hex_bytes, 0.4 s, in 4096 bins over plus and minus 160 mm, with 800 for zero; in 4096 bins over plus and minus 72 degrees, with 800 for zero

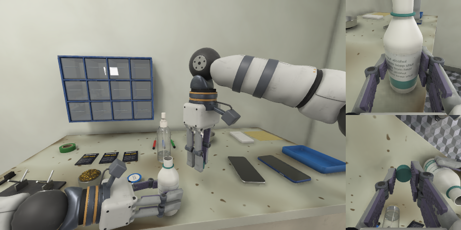R 69 193 324, -1 100 0, -75 0 -66, 25. L -11 257 287, 87 21 44, 45 0 -89, 48. Camera 308, 0 23 97, 100 0 0

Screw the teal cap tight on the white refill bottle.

78D98C531800800800E65800800800800800800AEC
